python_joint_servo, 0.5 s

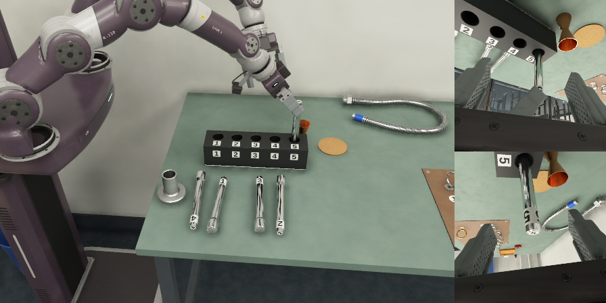R joints -30 54 3 70 -22 17 30, 641 115 214, 58 20 -79, -32 95 1, 90. L joints 15 35 19 78 41 46 -108, 574 217 223, 28 -42 -86, 89 45 7, 94. Torso joints 771. Base. Camera 577 -874 812, -9 78 -62, 99 10 -2
right.servo_j([-0.519, 0.942, 0.046, 1.221, -0.378, 0.303, 0.515])
right.gripper.move(0.090)
left.servo_j([0.262, 0.603, 0.335, 1.356, 0.724, 0.806, -1.887])
left.gripper.move(0.094)
torso.move(0.771)
base.move(0.000, 0.000, 0.000)

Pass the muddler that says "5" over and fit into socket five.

right.servo_j([-0.540, 0.658, 0.069, 1.453, -0.376, 0.347, 0.525])
right.gripper.move(0.094)
left.servo_j([0.262, 0.607, 0.334, 1.352, 0.723, 0.806, -1.885])
